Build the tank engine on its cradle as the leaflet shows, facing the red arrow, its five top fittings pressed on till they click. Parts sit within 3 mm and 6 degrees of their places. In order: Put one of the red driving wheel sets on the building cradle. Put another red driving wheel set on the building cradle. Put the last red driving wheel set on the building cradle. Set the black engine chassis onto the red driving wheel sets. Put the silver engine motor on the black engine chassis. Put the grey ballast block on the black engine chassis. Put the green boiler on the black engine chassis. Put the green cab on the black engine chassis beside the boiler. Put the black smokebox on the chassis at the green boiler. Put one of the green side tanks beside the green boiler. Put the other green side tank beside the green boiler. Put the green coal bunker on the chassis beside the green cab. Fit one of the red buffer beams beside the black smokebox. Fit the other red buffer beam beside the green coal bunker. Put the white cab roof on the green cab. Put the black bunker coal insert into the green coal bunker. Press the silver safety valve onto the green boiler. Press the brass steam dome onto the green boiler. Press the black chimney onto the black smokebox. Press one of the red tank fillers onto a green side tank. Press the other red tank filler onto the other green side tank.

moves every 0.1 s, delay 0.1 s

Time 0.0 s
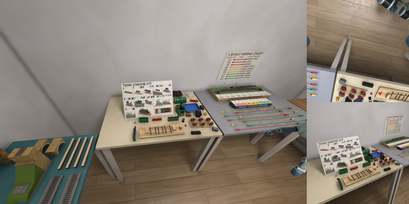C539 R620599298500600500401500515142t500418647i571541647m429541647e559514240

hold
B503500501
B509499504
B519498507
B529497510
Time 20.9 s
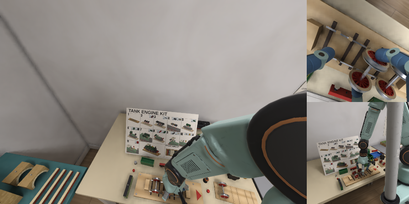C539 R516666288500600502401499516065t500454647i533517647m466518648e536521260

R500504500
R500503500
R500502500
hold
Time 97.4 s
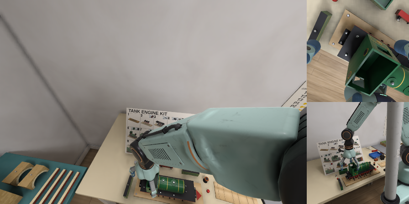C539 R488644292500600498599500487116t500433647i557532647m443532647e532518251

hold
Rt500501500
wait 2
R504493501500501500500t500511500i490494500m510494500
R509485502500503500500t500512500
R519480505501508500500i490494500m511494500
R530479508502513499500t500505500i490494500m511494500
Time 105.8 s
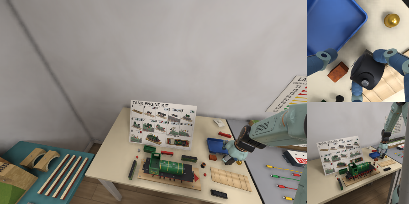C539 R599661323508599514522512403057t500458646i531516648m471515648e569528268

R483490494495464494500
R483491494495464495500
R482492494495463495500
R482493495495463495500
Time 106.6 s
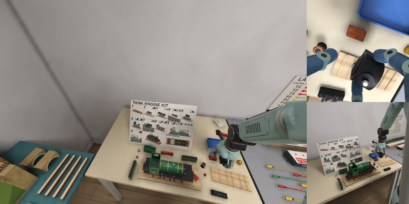C539 R584653318511599510597492479057t500458646i531516648m471515648e560522261

R482493494494463496500
R483492494494464496500
R483492495494464496500
R482493495494464497500
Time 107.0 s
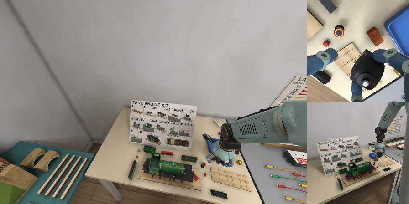C539 R576650315512599507592486536057t500458646i531516648m471515648e556519257

R482493494494464497500
R483492494494463497500
R483492494493463497500
R483493495493464497500
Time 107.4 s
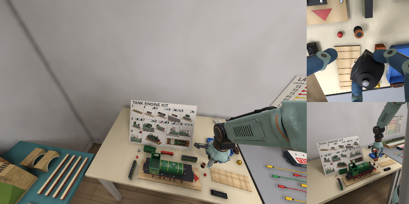C539 R569646313514599505558488580057t500458646i531516648m471515648e553517253

R482493495493463498500
R482492494493463498500
R483492494493464498500
R483492494493464498500
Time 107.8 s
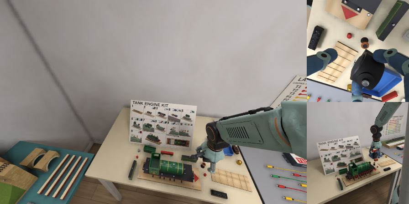C539 R561643310515599503506496600057t500458646i531516648m471515648e550516249

R482493494492463498500
R482493495492464498500
R483493495492464499500
R483492494492463499500
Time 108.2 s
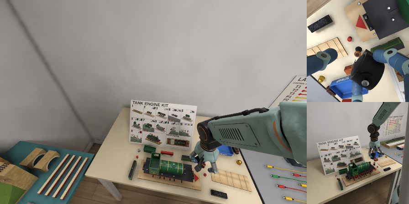C539 R554640308517599501458506590057t500458646i531516648m471515648e549515247

R483493494492463499500
R483495494492464500500
R483497495492465500500
R485501496493469500500
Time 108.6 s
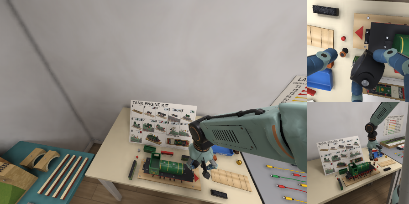C539 R546637305518598499413517547057t500458646i531516648m471515648e547514244

R487506496494474500500
R491513497495481500500
R494519498497488500500
R497519499499494501500
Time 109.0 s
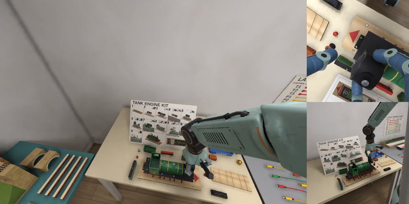C539 R541643303519598497403519517057t500458646i531516648m471515648e545516249

R499514500
R500508500500500500500
hold
hold
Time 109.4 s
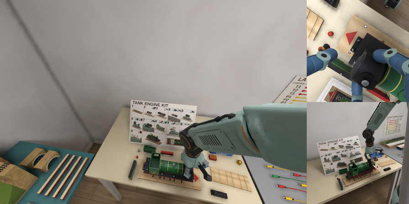C539 R541647303519598497403519516057t500458646i531516648m471515648e545517252

hold
R499500500
R498502500
R496503500500499500500
R496503500500499501500
R497503501
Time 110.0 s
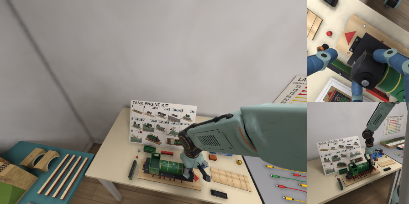C539 R540648303519598497403519515057t500458646i531516648m471515648e544517253

R497503501
R497504500
R499504500501499500500
R500504500
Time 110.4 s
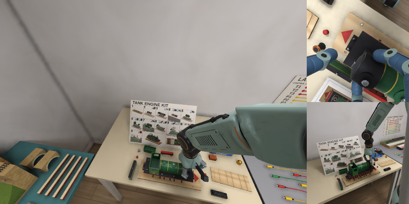C539 R539649303518598497403518515057t500458646i531516648m471515648e544518254

R500505500
R500504500
R500503500
hold
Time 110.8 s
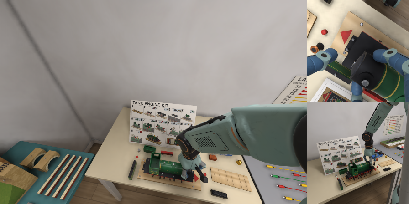C539 R539651303518598498403518514057t500458646i531516648m471515648e543519256

R500501500
hold
hold
Rt500489500i507504500m494504500
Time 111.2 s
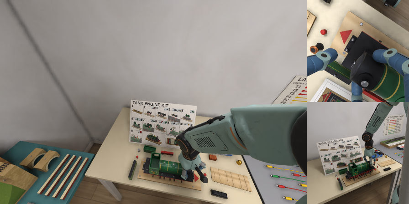C539 R539652304518598498403518514057t500458646i530516648m470515648e543519256

Rt500488500i508505501m492505501
Rt500488500i508505501m492505501
Rt500489500i508505501m492505501
Rt500491500i508506501m492506501
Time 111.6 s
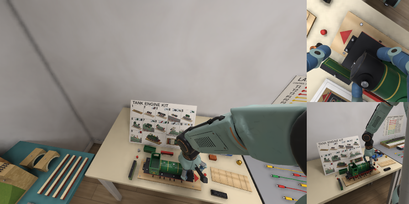C539 R539652303518598498403518514077t500446647i538520648m463520649e543519256

Rt500493500i508506500m492506500
Rt500494500i508506500m492506500
Rt500495500i508506499m491505499
Rt500495500i508505499m492505499
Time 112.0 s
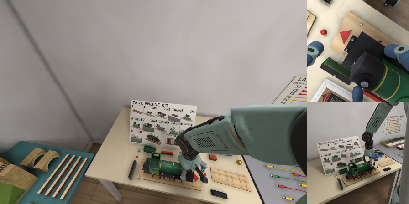C539 R539652303518598498403518514099t500436647i547527649m454527649e543519256

Rt500496500i507504499m493504499
Rt500496500i507504498m493504498
Rm494504498
R499499500500501500500t500503500i502501499m497502499
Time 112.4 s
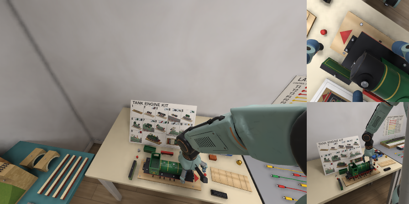C539 R539652303518598498403518514115t500431647i556532647m445532647e543519256

R496493500500505500500
R491486501501510501500t500503500
R484480501503517501500
R478476502505525501500
